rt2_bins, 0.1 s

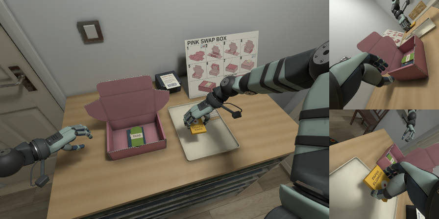R 471 -241 103, 0 0 -100, 4 100 0, 55, tips 13 6 104, 17 74 105, 3 74 105, -11 74 102. L 479 178 138, 28 -41 -87, -51 71 -49, 28, tips 12 -19 105, 18 -60 105, 3 -60 105, -10 -60 102. Base. Head -14 49. Camera 130 -19 637, 64 -16 -75, -25 -97 0

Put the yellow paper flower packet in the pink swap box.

0 133 145 130 127 129 129 128 128 128 128 128 128 128 128 128 128 128 128 128 128 128 128 128 128 128 166 128 128 128 128 128 128 128 128 128 128 128 128 128 128 128 128 128
